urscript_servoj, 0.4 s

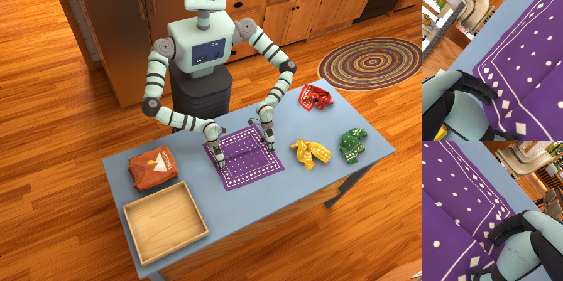R joints 69 47 -81 93 55 -70 100, 564 -148 853, 1 0 -100, 100 -3 1, 47, tips 12 10 104, 18 69 105, 4 69 105. L joints 64 42 -72 89 54 -74 93, 574 129 852, 2 0 -100, -100 0 -2, 54, tips 13 -3 104, 18 -69 106, 3 -70 105. Torso joints 275. Base. Camera 1184 -519 2098, -50 26 -82, 42 91 3
servoj([1.2102, 0.8162, -1.4156, 1.6188, 0.9617, -1.2186, 1.7435]) # right
rq_move(108) # right
set_thumb([0.012, 0.010, 0.104]) # right
set_index([0.018, 0.069, 0.105]) # right
set_middle([0.004, 0.069, 0.105]) # right
servoj([1.1162, 0.7318, -1.2482, 1.5532, 0.9445, -1.2844, 1.6228]) # left
rq_move(86) # left
set_thumb([0.013, -0.003, 0.104]) # left
set_index([0.018, -0.069, 0.106]) # left
set_middle([0.003, -0.070, 0.105]) # left
set_torso([0.275])
set_base([0.000, 0.000, 0.0000])

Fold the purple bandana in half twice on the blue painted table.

servoj([1.2097, 0.8143, -1.4160, 1.6151, 0.9610, -1.2164, 1.7419]) # right
rq_move(97) # right
set_thumb([0.013, 0.007, 0.104]) # right
set_index([0.018, 0.069, 0.106]) # right
set_middle([0.003, 0.071, 0.105]) # right
servoj([1.1147, 0.7298, -1.2490, 1.5496, 0.9399, -1.2805, 1.6222]) # left
rq_move(107) # left
set_thumb([0.013, -0.010, 0.105]) # left
set_index([0.018, -0.069, 0.105]) # left
set_middle([0.003, -0.070, 0.106]) # left
set_base([0.000, 0.000, -0.0001])
